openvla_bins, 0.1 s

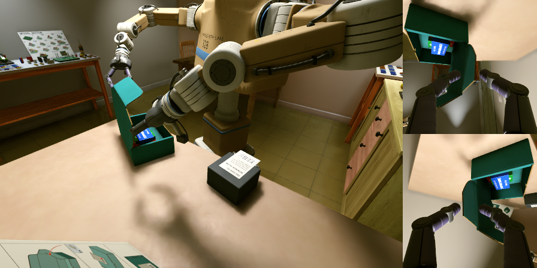R -365 -210 819, 1 96 -29, 100 0 3, 30, tips 0 -24 146, 0 23 146. L -163 -17 523, -66 30 69, -54 45 -71, 30, tips 0 24 146, 0 -23 147. Base. Camera 465, 2 -84 -54

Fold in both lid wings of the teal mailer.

129 128 128 128 129 127 60 128 128 128 128 128 128 128 128 128 128 128 128 61 128 128 128 128 128 128 128 128 128
